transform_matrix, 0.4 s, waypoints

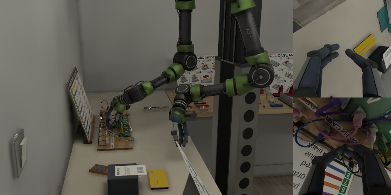R 502 -221 46, 47 -10 -88, -43 85 -32, 3, tips 0 -4 143, 12 18 147, -12 14 146. L 310 240 93, 14 45 -88, 76 52 39, 15, tips 0 17 145, 12 -15 146, -12 -16 147. Base. Camera 927 1528 709, -33 -90 -28, -94 35 -1
right matrix: -0.776 -0.426 0.466 0.502 -0.522 0.847 -0.096 -0.221 -0.354 -0.317 -0.880 0.046; gripper: 0.003; thumb: 0.000 -0.004 0.143; index: 0.012 0.018 0.147; middle: -0.012 0.014 0.146
left matrix: -0.629 0.765 0.143 0.310 0.730 0.517 0.447 0.240 0.268 0.385 -0.883 0.093; gripper: 0.015; thumb: 0.000 0.017 0.145; index: 0.012 -0.015 0.146; middle: -0.012 -0.016 0.147
base: 0.000 0.000 0.000

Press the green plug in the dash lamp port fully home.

right matrix: -0.775 -0.424 0.468 0.503 -0.522 0.847 -0.097 -0.221 -0.355 -0.319 -0.878 0.047; gripper: 0.028; thumb: 0.000 -0.024 0.146; middle: -0.012 0.020 0.147
left matrix: -0.629 0.764 0.143 0.310 0.730 0.517 0.447 0.240 0.268 0.386 -0.883 0.093; index: 0.012 -0.015 0.147; middle: -0.012 -0.015 0.146
